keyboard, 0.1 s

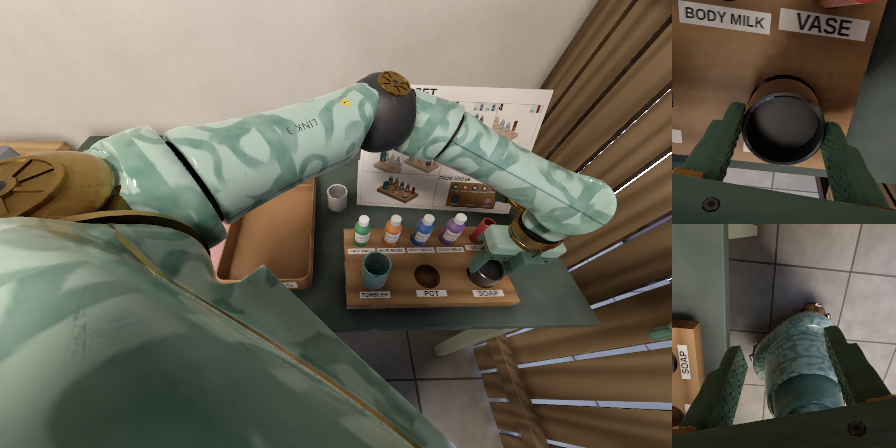R 448 344 34, -1 100 -2, 34 -1 -94, 59. L 321 462 216, 0 100 1, 100 0 -8, 57. Base. Head 42 55. Camera 1353, 0 82 58, 100 0 0

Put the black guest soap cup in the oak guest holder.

L> f2 x5
